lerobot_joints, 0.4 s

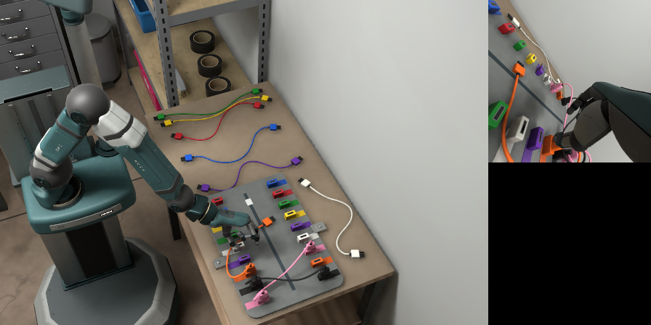R joints -52 25 126 -32 -25, 405 445 91, 46 17 -87, 27 91 32, 25, tips 15 19 124, 15 75 125, 6 43 74. Torso joints 563. Base. Camera 1179 123 1434, -60 24 -76, 38 92 0
{"j1.pos": -52.3, "j2.pos": 25.4, "j3.pos": 126.4, "j4.pos": -31.5, "j5.pos": -25.3, "grip.pos": 26, "thumb_x.pos": 14.7, "thumb_y.pos": 19.4, "thumb_z.pos": 123.8, "index_x.pos": 14.8, "index_y.pos": 74.7, "index_z.pos": 125.0, "middle_x.pos": 6.4, "middle_y.pos": 43.5, "middle_z.pos": 74.0, "t1.pos": 563.0, "forward.pos": 0.0, "left.pos": 0.0, "turn_left.pos": 0.0}

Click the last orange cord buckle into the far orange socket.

{"j1.pos": -53.1, "j2.pos": 25.6, "j3.pos": 127.0, "j4.pos": -33.4, "j5.pos": -7.4, "grip.pos": 25, "thumb_x.pos": 15.0, "thumb_y.pos": 20.0, "thumb_z.pos": 123.7, "index_x.pos": 14.8, "index_y.pos": 74.7, "index_z.pos": 125.0, "middle_x.pos": 6.3, "middle_y.pos": 43.9, "middle_z.pos": 73.4, "t1.pos": 563.0, "forward.pos": 0.2, "left.pos": 0.0, "turn_left.pos": 0.0}
